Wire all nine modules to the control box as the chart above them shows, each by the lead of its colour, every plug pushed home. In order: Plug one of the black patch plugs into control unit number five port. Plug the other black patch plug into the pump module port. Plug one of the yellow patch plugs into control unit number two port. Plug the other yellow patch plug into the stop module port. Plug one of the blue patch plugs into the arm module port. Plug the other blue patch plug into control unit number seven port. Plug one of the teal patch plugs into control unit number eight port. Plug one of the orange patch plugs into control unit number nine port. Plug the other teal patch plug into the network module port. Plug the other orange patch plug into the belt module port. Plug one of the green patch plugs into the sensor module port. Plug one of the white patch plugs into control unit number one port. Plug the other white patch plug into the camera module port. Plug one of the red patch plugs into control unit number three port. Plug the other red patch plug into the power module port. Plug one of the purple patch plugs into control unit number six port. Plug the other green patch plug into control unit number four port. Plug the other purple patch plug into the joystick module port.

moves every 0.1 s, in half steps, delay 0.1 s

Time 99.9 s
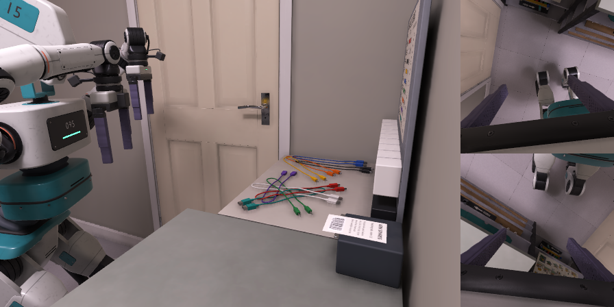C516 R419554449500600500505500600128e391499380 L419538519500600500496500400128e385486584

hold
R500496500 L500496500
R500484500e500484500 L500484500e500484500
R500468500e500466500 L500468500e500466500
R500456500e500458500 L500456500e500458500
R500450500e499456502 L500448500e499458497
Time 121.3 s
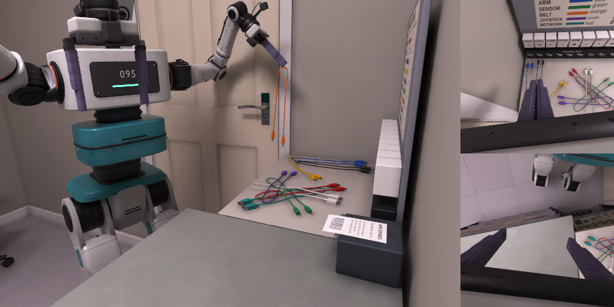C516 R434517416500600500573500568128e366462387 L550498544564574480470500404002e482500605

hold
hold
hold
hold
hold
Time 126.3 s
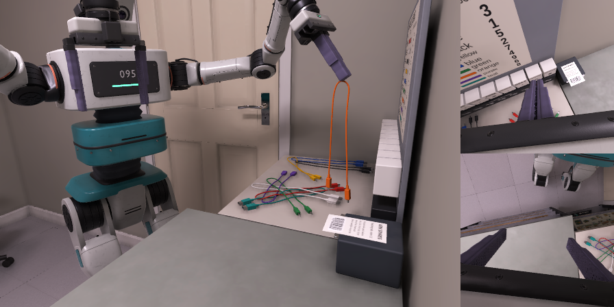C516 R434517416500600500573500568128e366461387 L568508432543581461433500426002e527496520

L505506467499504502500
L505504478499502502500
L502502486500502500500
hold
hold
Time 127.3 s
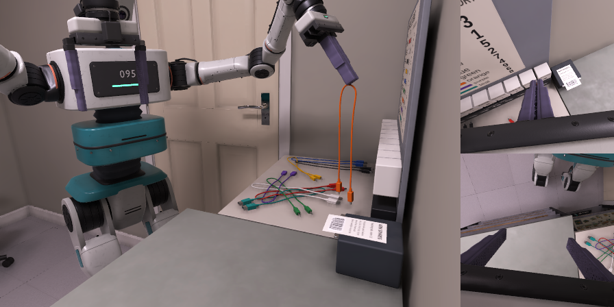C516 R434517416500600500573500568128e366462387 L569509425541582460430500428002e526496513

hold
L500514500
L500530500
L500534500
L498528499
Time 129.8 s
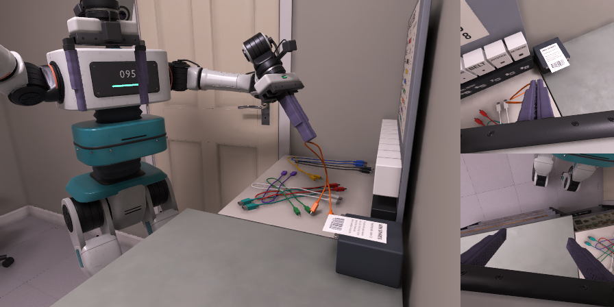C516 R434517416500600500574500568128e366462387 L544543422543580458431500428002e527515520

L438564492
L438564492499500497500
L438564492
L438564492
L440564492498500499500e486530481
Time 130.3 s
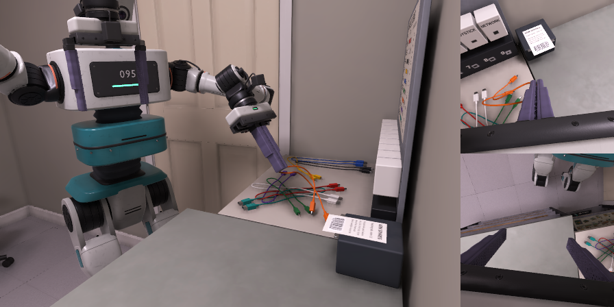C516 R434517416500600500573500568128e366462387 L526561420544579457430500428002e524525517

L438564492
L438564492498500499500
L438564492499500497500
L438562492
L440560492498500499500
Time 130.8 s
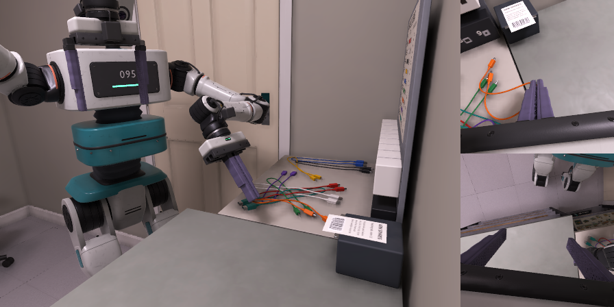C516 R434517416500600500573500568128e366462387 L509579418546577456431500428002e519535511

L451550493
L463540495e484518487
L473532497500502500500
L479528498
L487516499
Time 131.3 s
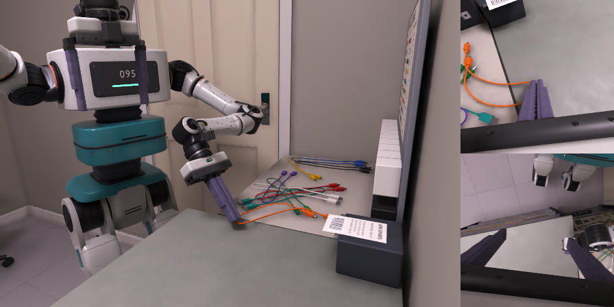C516 R434517416500600500573500568128e366462387 L498592417546577455430500428002e512543506

hold
hold
hold
hold
hold
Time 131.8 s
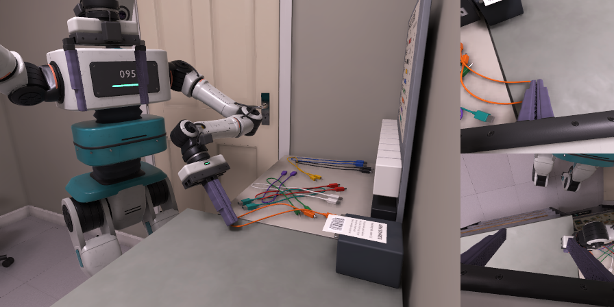C516 R434517416500600500573500568128e366462387 L497592417546577455430500428002e512544506

hold
L500500496
L498498480502504501500
L494496458505510504500
L493496449506514507500
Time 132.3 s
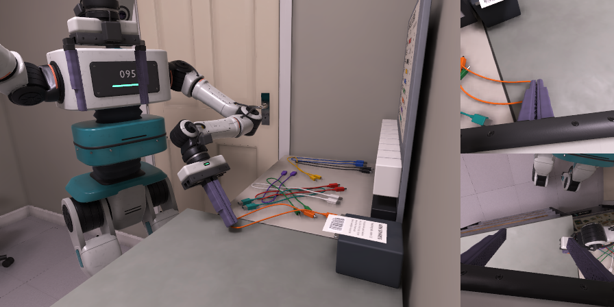C516 R434517416500600500573500568128e366462387 L496592414544578455429500430002e512543505

L491496449506514507500
L490498450504514506500
L492498451505512504500
L493502456505512504500
L494504458503512503500e492486473
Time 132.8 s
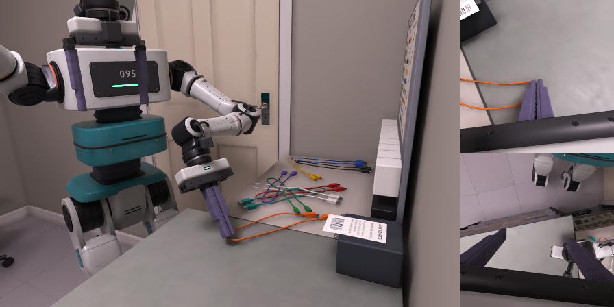C516 R434517416500600500573500568128e366462387 L494591399534582455420500439002e509540496

L497506462501510503500
L495504465502508501500
L496502479502506501500
hold
hold
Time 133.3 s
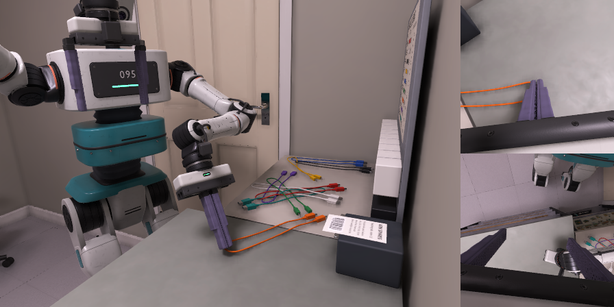C516 R434517416500600500573500568128e366462387 L493593391530584455416500446002e506538490

hold
hold
L500500500500500500528
hold
hold
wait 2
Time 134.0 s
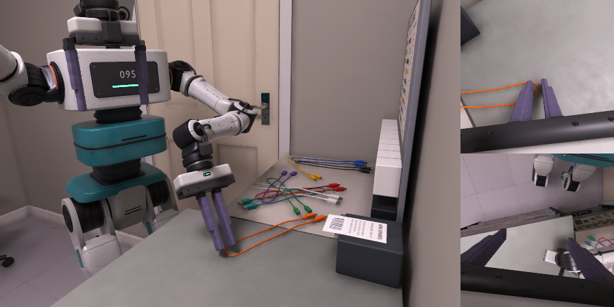C516 R434517416500600500573500568128e366462387 L493593391530584454416500446030e506538490

hold
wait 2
L500474500496500498500
L503446503494500498500
L516438518495498496500
L530446532495498496500
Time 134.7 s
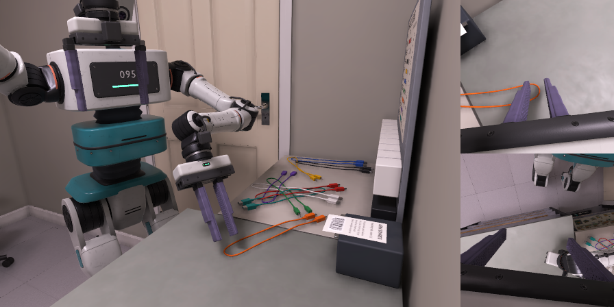C516 R434517416500600500573500568128e366462387 L494585392531582452416500446030e507536490

L547468552495494496500e539486551
L563484567497490497500
L571494575497488497500
L572496578499490497497
L572498578499490497500
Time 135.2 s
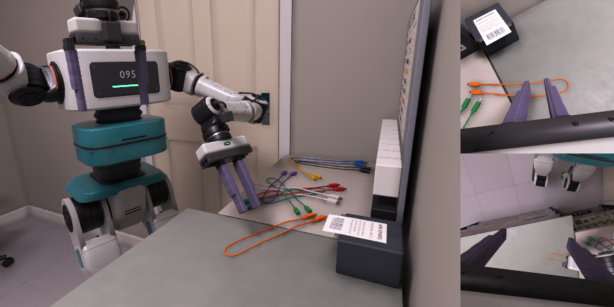C516 R434517416500600500573500568128e366462387 L509578409537579451420500439030e517533506

L572496576499490497500e526486587
L572498578499490497500e522480587
L572498578499490497500e516480587
L570498577498490499500
L572496578496490498500
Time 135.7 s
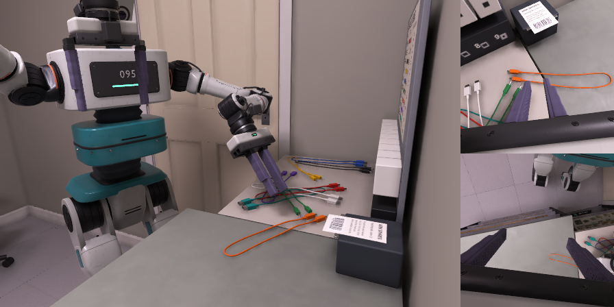C516 R434517416500600500573500568128e366462387 L529577430543577453426501432027e524530530

L572496578497490497500
L572496578499490497497
L572496578499490497500
L572496578499490497500
L572496578497490497500
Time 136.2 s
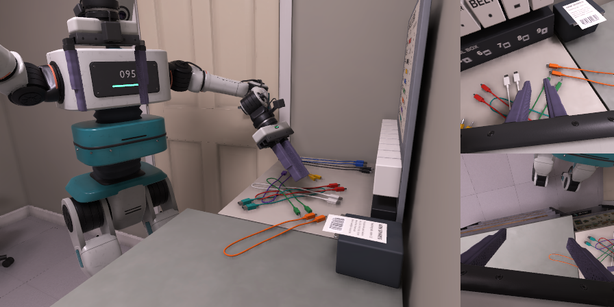C516 R434517416500600500573500568128e366462387 L552576454550575456434501425024e523522558

L572496578497490497500
L571496579499490497500
L571496579499490497500
L572496578497490497500
L572496578497490497497
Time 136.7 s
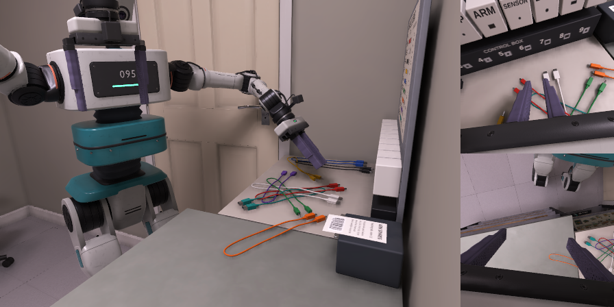C516 R434517416500600500573500568128e366462387 L572575475556572459441500419024e516512575

L572498578497488497500
L572502578497488497500
L572510576
L573516574500498500500
L572522571
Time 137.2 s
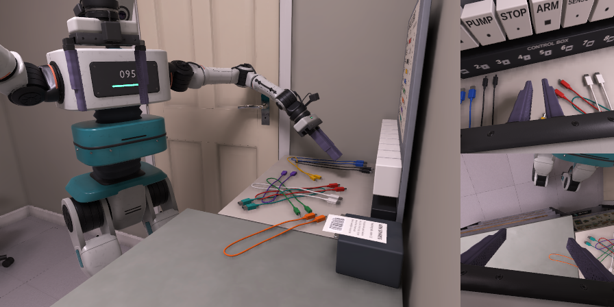C516 R434517416500600500573500568128e366462387 L590576494560571462447500415021e512507581

L571526569
L571528569
L568528565
L556522554
L540516539
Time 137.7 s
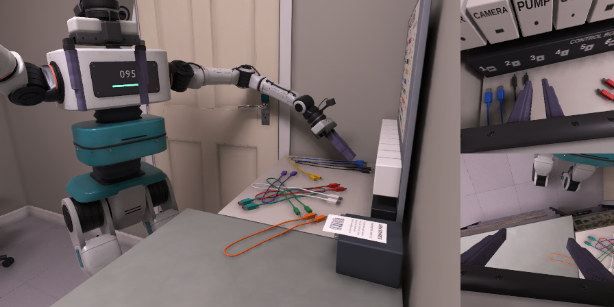C516 R435517416500600500573500568128e366462387 L611584514560571462447500415021e513509580

L522508520
hold
hold
hold
L519518491
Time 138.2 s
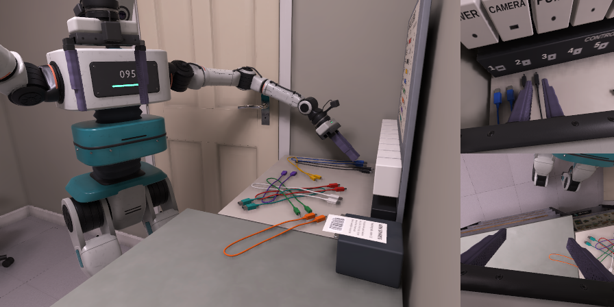C516 R434517416500600500573500568128e366462387 L614585516560571462447500415021e514510579

L536532482500504500500e526530459
L532536481
L525526487
L516528492
L511526494
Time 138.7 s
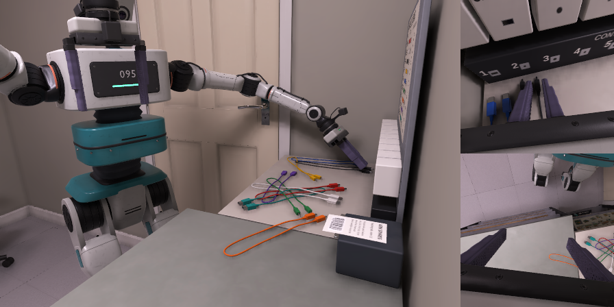C516 R434517416500600500573500568128e366462387 L621592513559571461445500416021e518516571

L506516496
L503504499
hold
L500500500500500500479
L500500500
hold
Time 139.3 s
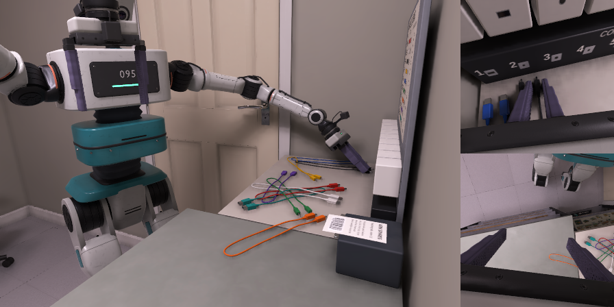C516 R434517416500600500573500568128e366462387 L622595512559571461445500416021e519519568

hold
hold
hold
L491478501
L479454498
L461446484500498500500
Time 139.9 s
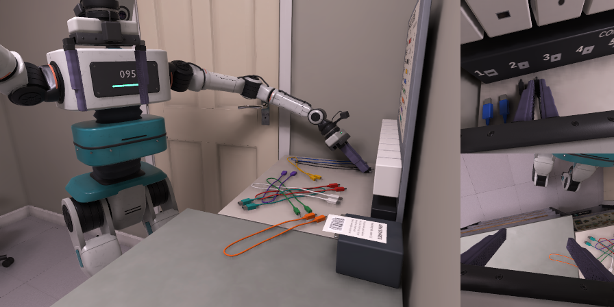C516 R435517416500600500573500568128e366462387 L621593512559570461445500416011e519518570

L446454462500496500500
L439468440499496502500
L440480421499494502500
L446494410500492500500
L451504404500494500500
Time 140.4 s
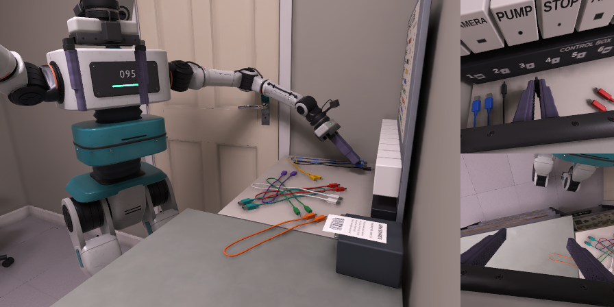C516 R434517416500600500573500568128e366462387 L607583500561571464449500414011e516512576

L454508403500494500500
L461508408498494499500
L489514428498494499500
L521520450e518524447
L535514467e514514456
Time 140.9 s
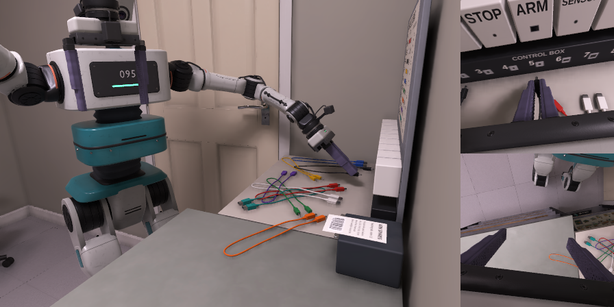C516 R434517416500600500573500568128e366462387 L597585474563570468454500411011e522521560

L533504479498500499500e509508469
L519500491
hold
hold
hold
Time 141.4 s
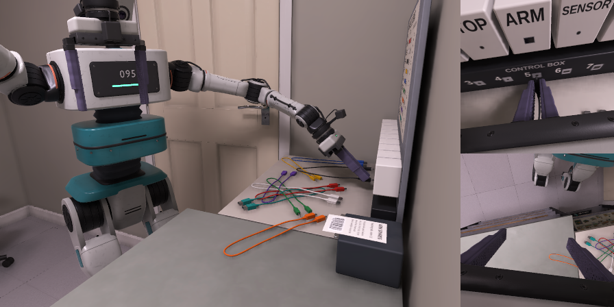C516 R434517416500600500573500568128e366462387 L603587470563570467454499411011e523522556

L502500501
L503502497
L507502494
L509500495
L509500495
L510500496
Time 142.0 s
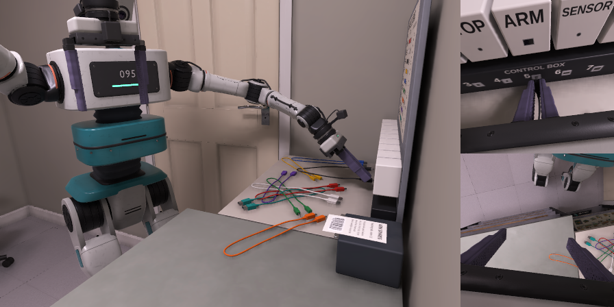C516 R434517416500600500573500568128e366462387 L604587469563570467454499411011e524523554

L513500495
L516500494
L518500492
L521500491
hold
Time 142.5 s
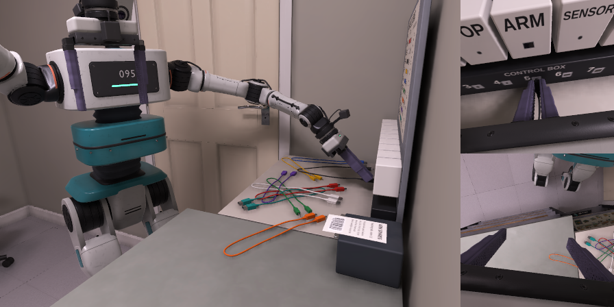C516 R434517416500600500573500568128e366462387 L606587469562571467454499411011e524523552

L503502499500500500500
L503502499499500497500
L503502499
hold
hold
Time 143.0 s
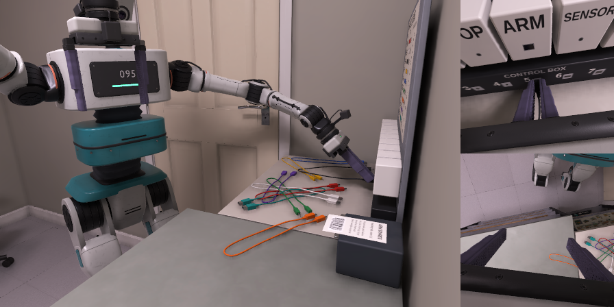C516 R434517416500600500574500568128e366462387 L606587468563570467454500411011e524523552

hold
L500502500
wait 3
L500500500500500500510
hold
hold
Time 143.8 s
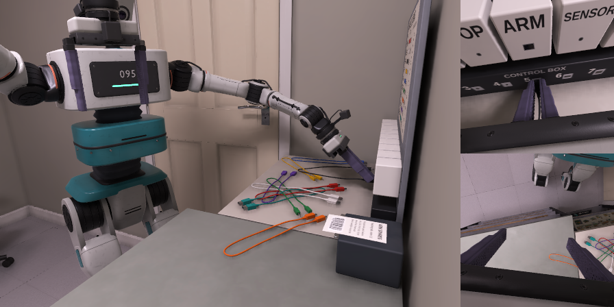C516 R434517416500600500573500568128e366462387 L606587468563570467454499411011e524523553

hold
hold
hold
L486480507
L469460517
L455452525502500501500
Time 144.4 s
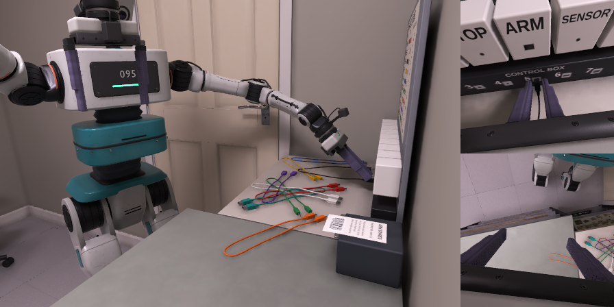C516 R435517416500600500573500568128e366462387 L604584470563570467454499411021e524523554

L449456533
L468464556500502500500
L495476580
L522490592499502502500
L541498593
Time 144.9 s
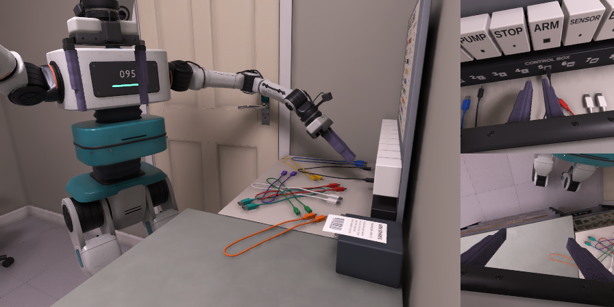C516 R434517416500600500573500568128e366462387 L597574485563570467454500411021e519514570

L549500596500504500500
L547500595
L547500595500502500500
L548504594502502501500
L546518587
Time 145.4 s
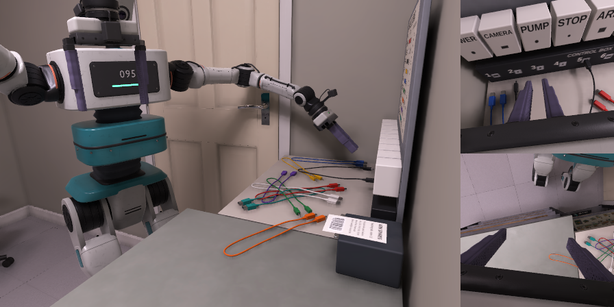C516 R434517416500600500573500568128e366462387 L610574511562571465451500413021e513507581

L542534572500502500500
L526548541
L512550514
L504532502
hold
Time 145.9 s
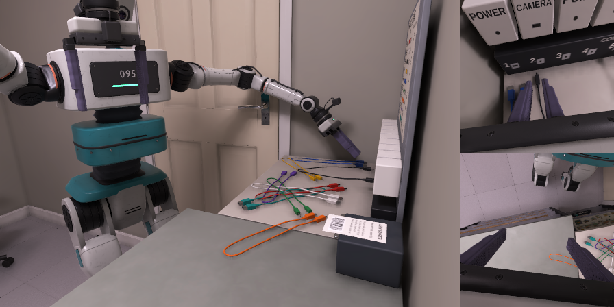C516 R434517416500600500573500568128e366462387 L618585524561571465450500413021e513509580

L500500500
hold
hold
hold
L501500498
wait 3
L517516490500502500500
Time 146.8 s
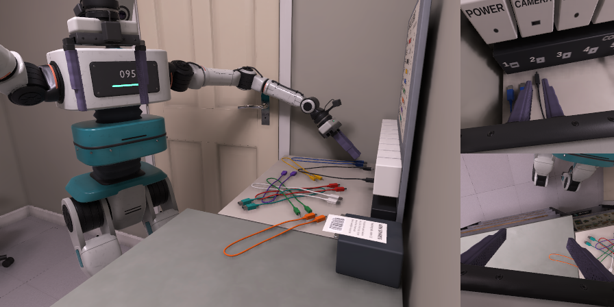C516 R434517416500600500573500568128e366462387 L618585524561571465450500413021e514510579

L536532481
L534536480500502500500
L525530487
L518526492e510518472
L513524495500500500500e511514474
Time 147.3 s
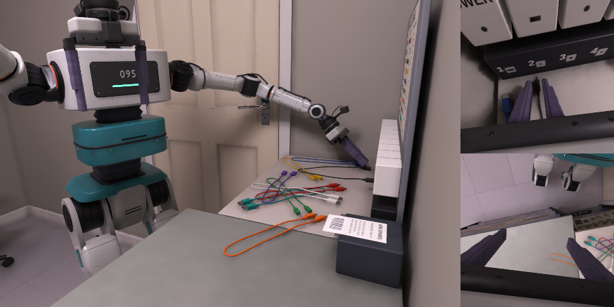C516 R435517416500600500573500568128e366462387 L625592520561571464449500414021e518518570

L508514497
hold
L499500502
hold
hold
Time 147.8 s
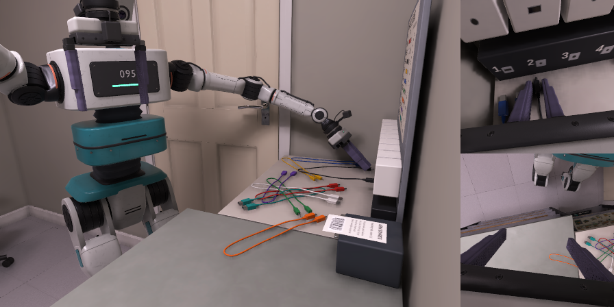C516 R434517416500600500573500568128e366461387 L626595519561571464449500414021e519520567

L500500500500500500479
hold
hold
hold
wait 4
L493478501
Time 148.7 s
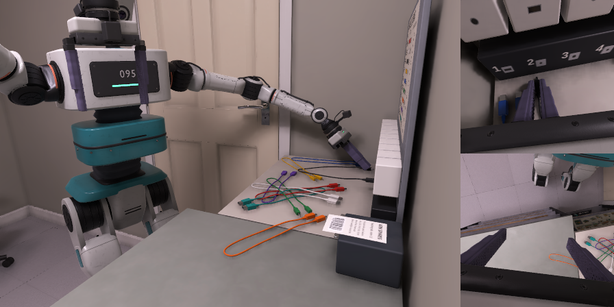C516 R434517416500600500573500568128e366461387 L626595519561571464449500414011e519520567

L482454501
L467444495
L452444484500498500500
L441438475
L433432468499496502500
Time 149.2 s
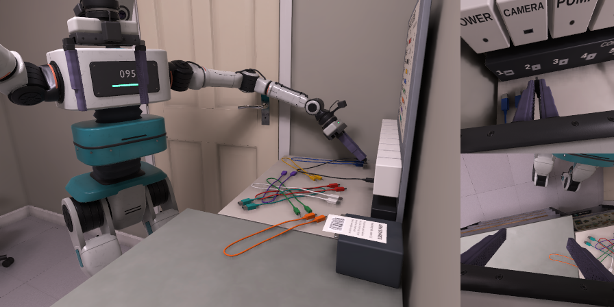C516 R434517416500600500573500568128e366461387 L619584518561570465450500414011e516511576

L430428464499496502500
L439430464500496500500
L483442458
L527458455499498502500
L549476460497496501500
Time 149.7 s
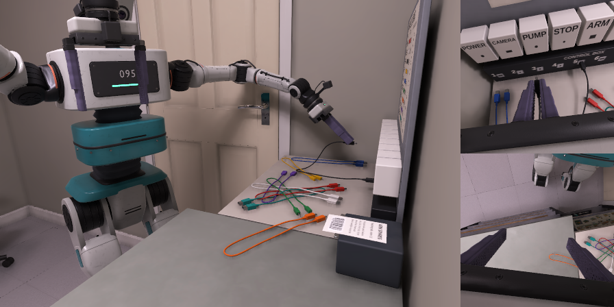C516 R434517416500600500573500568128e366461387 L605565509563570467453501412011e511504583

L549488471
L543492479
L535496484
L519498491
L506500496
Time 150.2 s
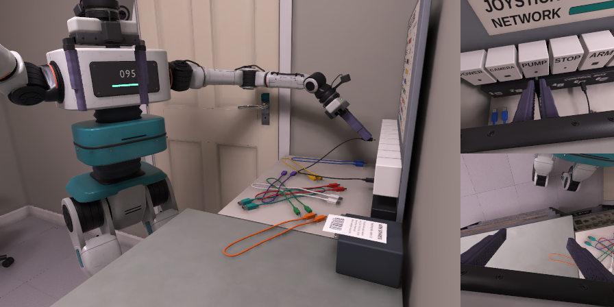C516 R434517416500600500573500568128e366461387 L617562500563570467454499411011e518510572

hold
hold
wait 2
L499500502
hold
hold
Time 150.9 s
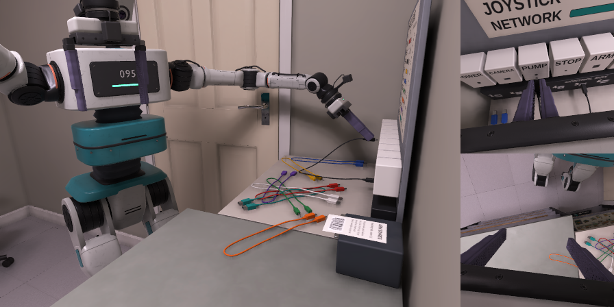C516 R434517416500600500573500568128e366461387 L618562500563570467454500411011e519510572

hold
L502500501
L505500498
L509498495
L509500495
L509500495
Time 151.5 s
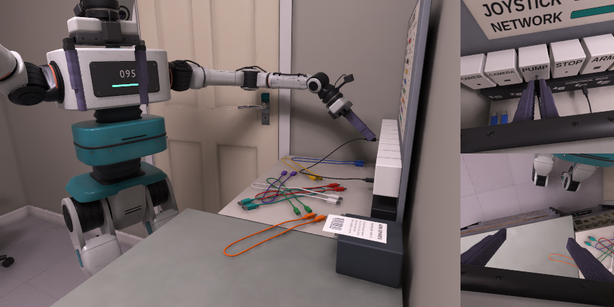C516 R434517416500600500573500568128e366461387 L619562500563570467454500411011e519511571

L510500496
L512500496
L513500495
L516500494
L518500492
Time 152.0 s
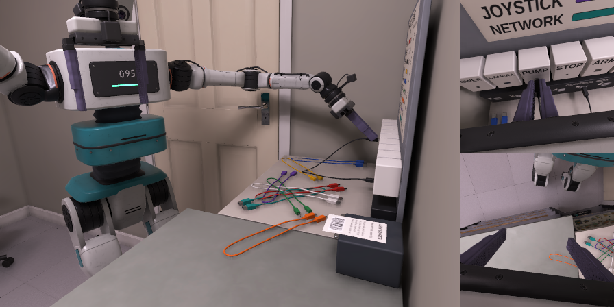C516 R434517416500600500573500568128e366461387 L620562499562571467454500411011e520512568

L518500492
hold
L502502501500500500500
L503500499499500497500
hold
